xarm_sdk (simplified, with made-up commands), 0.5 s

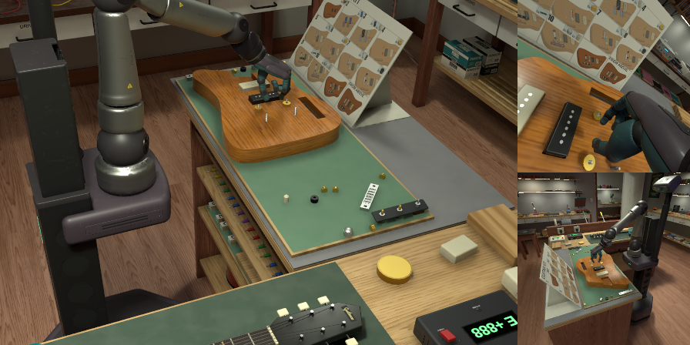R 498 115 952, 0 0 -100, 98 -20 0, 13, tips 15 27 124, 15 67 125, 6 43 74, -10 40 66, -22 39 60. Base. Camera -184 -1321 1831, 33 74 -58, 92 -39 2
arm.set_servo_cartesian([497.5, 115.0, 951.6, -179.9, 0.3, 78.5])
arm.set_gripper_position(119)
arm.move_thumb(14.8, 26.7, 124.5)
arm.move_index(15.4, 67.0, 125.2)
arm.move_middle(6.1, 43.5, 73.8)
arm.move_ring(-10.0, 40.3, 66.2)
arm.move_little(-21.6, 38.7, 59.6)
base.move(0.0, 0.0, 0.0)

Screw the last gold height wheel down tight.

arm.set_servo_cartesian([489.2, 114.6, 954.9, -180.2, 0.4, 113.4])
arm.set_gripper_position(114)
arm.move_thumb(15.0, 26.8, 124.5)
arm.move_index(15.2, 66.7, 125.2)
arm.move_middle(5.8, 43.0, 73.4)
arm.move_little(-21.0, 38.8, 59.0)
base.move(-0.1, 0.0, 0.0)
